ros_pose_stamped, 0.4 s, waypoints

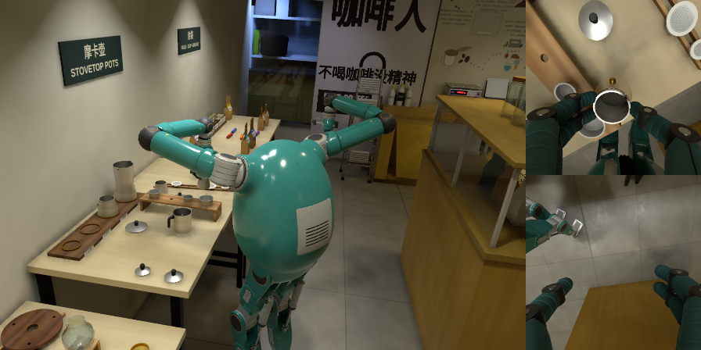R 196 -491 1107, -1 0 -100, 58 -82 0, 100, tips 0 -60 145, 12 58 146, -12 58 147. L 400 96 1014, 1 3 -100, 5 -100 -3, 37, tips 0 27 145, 12 -27 147, -12 -27 147. Base. Camera -1044 971 1734, 70 -60 -39, -63 -77 5
right_pose: {position: {x: 0.1960, y: -0.4909, z: 1.1071}, orientation: {x: 0.953, y: 0.302, z: -0.007, w: 0.000}}
right_gripper: {position: 0.1005}
right_thumb: {thumb_x: 0.0000, thumb_y: -0.0595, thumb_z: 0.1453}
right_index: {index_x: 0.0115, index_y: 0.0581, index_z: 0.1464}
right_middle: {middle_x: -0.0115, middle_y: 0.0580, middle_z: 0.1466}
left_pose: {position: {x: 0.3996, y: 0.0964, z: 1.0138}, orientation: {x: -1.000, y: -0.026, z: -0.005, w: 0.013}}
left_gripper: {position: 0.0368}
left_thumb: {thumb_x: 0.0000, thumb_y: 0.0266, thumb_z: 0.1451}
left_index: {index_x: 0.0115, index_y: -0.0274, index_z: 0.1466}
left_middle: {middle_x: -0.0115, middle_y: -0.0272, middle_z: 0.1465}
base: {forward: 0.0000, left: 0.0000, turn_left: 0.000}

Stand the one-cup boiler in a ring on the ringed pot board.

right_pose: {position: {x: 0.1958, y: -0.4904, z: 1.1075}, orientation: {x: 0.953, y: 0.302, z: -0.008, w: 0.000}}
right_gripper: {position: 0.1011}
right_thumb: {thumb_x: 0.0000, thumb_y: -0.0601, thumb_z: 0.1457}
right_index: {index_x: 0.0115, index_y: 0.0579, index_z: 0.1463}
right_middle: {middle_x: -0.0115, middle_y: 0.0585, middle_z: 0.1465}
left_pose: {position: {x: 0.3898, y: 0.2417, z: 1.0258}, orientation: {x: -0.999, y: -0.030, z: -0.003, w: 0.014}}
left_gripper: {position: 0.0218}
left_thumb: {thumb_x: 0.0000, thumb_y: 0.0115, thumb_z: 0.1404}
left_index: {index_x: 0.0115, index_y: -0.0138, index_z: 0.1435}
left_middle: {middle_x: -0.0115, middle_y: -0.0136, middle_z: 0.1436}
base: {forward: 0.0000, left: -0.0001, turn_left: 0.000}
